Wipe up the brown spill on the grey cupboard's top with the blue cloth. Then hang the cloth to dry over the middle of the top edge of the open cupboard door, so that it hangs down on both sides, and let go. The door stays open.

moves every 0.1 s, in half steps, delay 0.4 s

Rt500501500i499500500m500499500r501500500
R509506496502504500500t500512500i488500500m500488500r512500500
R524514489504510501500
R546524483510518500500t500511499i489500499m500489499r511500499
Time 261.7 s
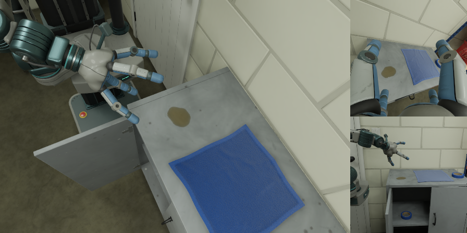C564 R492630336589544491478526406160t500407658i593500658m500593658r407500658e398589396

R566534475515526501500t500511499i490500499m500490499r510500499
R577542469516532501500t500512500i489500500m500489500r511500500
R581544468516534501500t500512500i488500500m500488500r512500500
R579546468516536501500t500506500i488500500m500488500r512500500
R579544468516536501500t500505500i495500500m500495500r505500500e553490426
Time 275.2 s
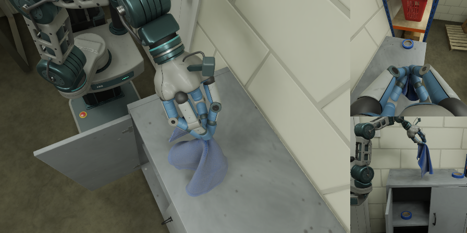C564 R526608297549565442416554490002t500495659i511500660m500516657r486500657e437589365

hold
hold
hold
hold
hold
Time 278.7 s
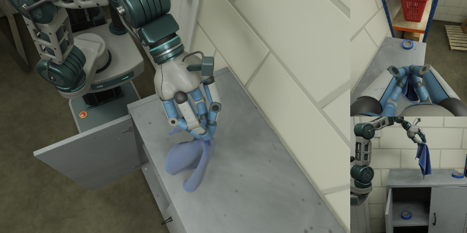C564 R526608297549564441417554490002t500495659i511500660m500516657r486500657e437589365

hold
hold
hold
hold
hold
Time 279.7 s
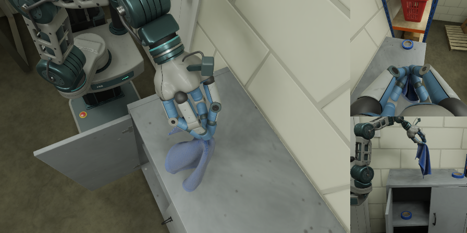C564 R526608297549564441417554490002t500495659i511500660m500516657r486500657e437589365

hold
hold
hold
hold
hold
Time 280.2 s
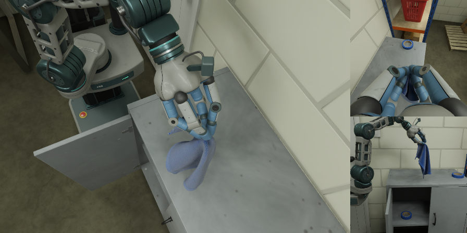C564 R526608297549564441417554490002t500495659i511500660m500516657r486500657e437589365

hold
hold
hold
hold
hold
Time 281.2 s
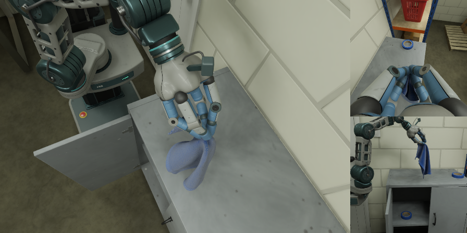C564 R526608297549564441417554490002t500495659i511500660m500516657r486500657e437589365

R412550509502472502500
R406554510502470502500
R404556509502470502500
R404556511504470501500
R404554511504470501500
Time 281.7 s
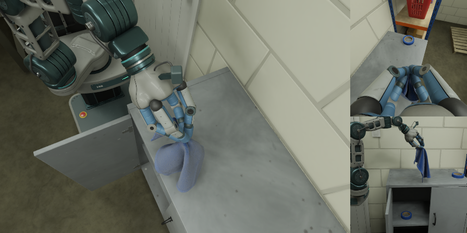C564 R511617298557565449418553477002t500495659i511500660m500516657r486500657e416588371

R404554509502468502500
R404554509502468502500
R405556506502470502500
R405556506502470502500
R405556506502470502500
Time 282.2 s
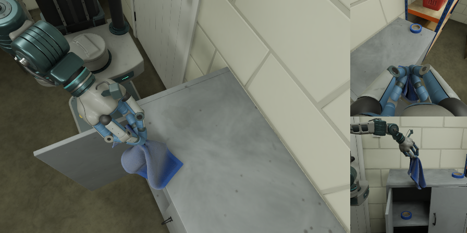C564 R486631301567566466426552457002t500495659i511500660m500516657r486500657e403588380

R406554508502470502500
R411550511502472502500e464520454
R422542519502476502500
R432534528500480502500
R443524540501486504500
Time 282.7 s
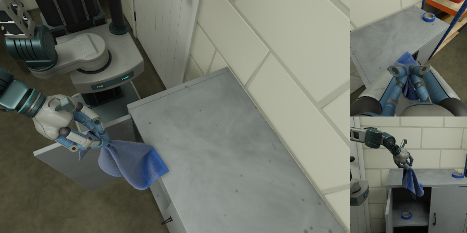C564 R464645303572567483438552441002t500495659i511500660m500516657r486500657e399589376

R449516551501490504500
R457506559
R463502562501498504500
R468506565
R468512565503498504500
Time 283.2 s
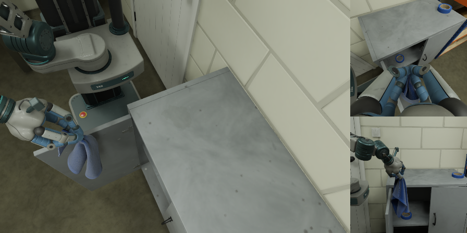C564 R444654313573569496448551431002t500495659i511500660m500516657r486500657e390592374

R469526561
R474540554500498502500
R477550547
R478556543501498504500
R481560536
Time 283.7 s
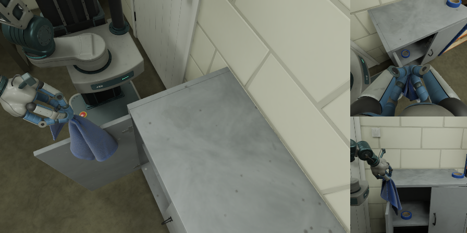C564 R435656328571570497448550431002t500495659i511500660m500516657r486500657e388589386

R484560532
R488562523500500502500
R493562516e488510490
R497552507e489512486
R497538505
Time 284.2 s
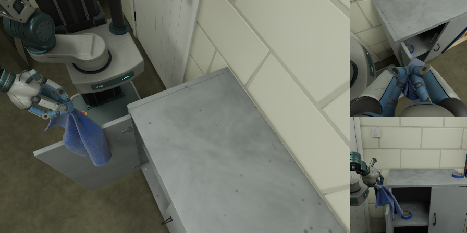C564 R429672341570571498447549431002t500495659i511500660m500516657r486500657e387589395

R498520500
hold
hold
R500500500
hold
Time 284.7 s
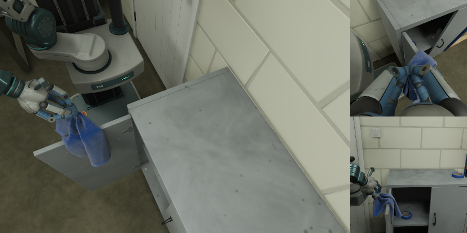C564 R428684343570572498447549431002t500495659i511500660m500516657r486500657e384591392

hold
hold
hold
hold
hold
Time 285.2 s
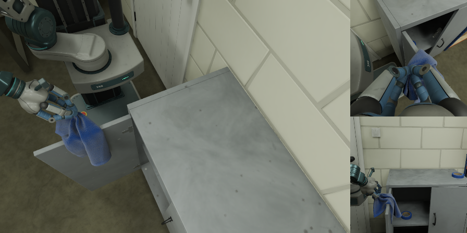C564 R428684343569572498447549431002t500495659i511500660m500516657r486500657e384591392

hold
hold
hold
hold
R500498502t500518488i470500478m500474483r525500483
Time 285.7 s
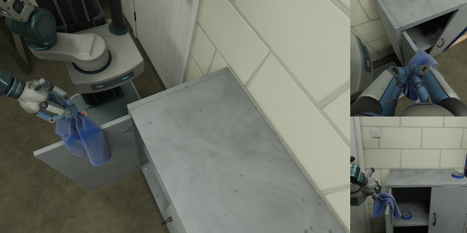C564 R428684343569572498447549431002t500495659i511500660m500516657r486500657e384591392

R500496502t500487500i505500496m500506498r493500498
R503488495t500453502i539500500m500540502r461500502
R506476487t500444501i554500499m500546502r454500502
R511458475t500460499m500545499r455500500
R518444466t500477496i527500497m500524497r474500497
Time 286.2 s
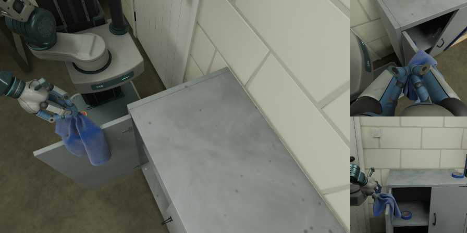C564 R428684343569572498447549431005t500493658i512500659m500518657r484500657e385591392

R522436457m500510498r488500498
R527434450
R529432441
R534432432
R537434428
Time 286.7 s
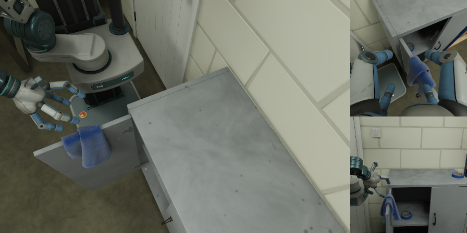C564 R431674337569572498447549431114t500435658i565500658m500568657r433500658e386590392

R539436427
R534444436
R528454448
R519466462
R511480475
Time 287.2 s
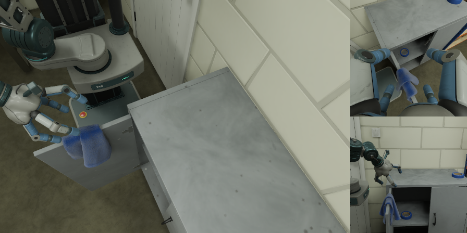C564 R439656320569572498447549431118t500431657i568500657m500569657r432500658e389590382

R506490487
hold
hold
hold
hold
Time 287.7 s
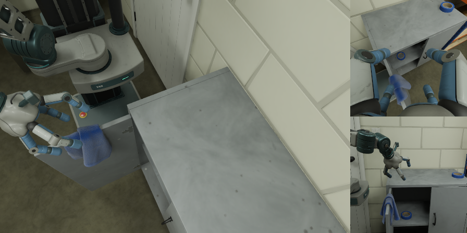C564 R445646310569572498447549431118t500431657i568500657m500569657r432500658e392591370

hold
hold
hold
hold
hold
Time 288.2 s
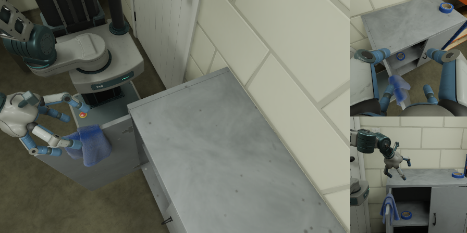C564 R445646309569572498447549431118t500431657i568500657m500569657r432500658e392592369

hold
hold
hold
hold
hold
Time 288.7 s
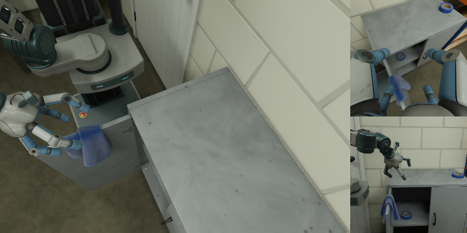C564 R445646309569572498447549431118t500431657i568500657m500569657r432500658e392592369

hold
hold
hold
hold
hold
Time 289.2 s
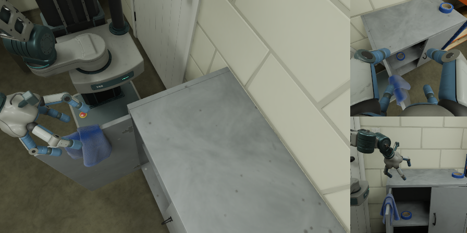C564 R445646309569572498447549431118t500431657i568500657m500569657r432500658e392592369

hold
hold
hold
hold
hold
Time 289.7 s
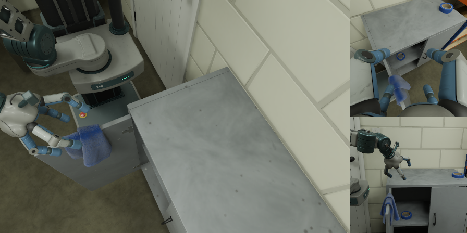C564 R445646309569572498447549431118t500431657i568500657m500569657r432500658e392592369

hold
hold
hold
hold
hold
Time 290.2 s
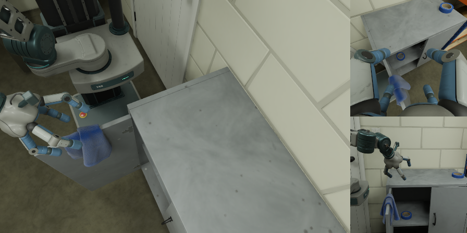C564 R445646309569572498447549431118t500431657i568500657m500569657r432500658e392592369

done
